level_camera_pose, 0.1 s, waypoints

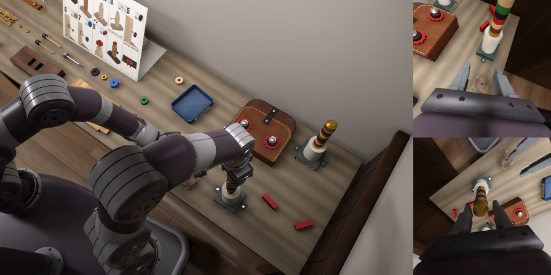R 34 848 267, 1 100 1, -54 0 84, 47. L -89 968 338, 67 69 -26, -36 1 -93, 53. Base. Camera 1104, -4 91 41, 100 4 0
R509712317501600501446500584047 L478742334567569474464501407053 B500500500

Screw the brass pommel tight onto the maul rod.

R509712317500600501404500530047 L478742334567569474463501407053
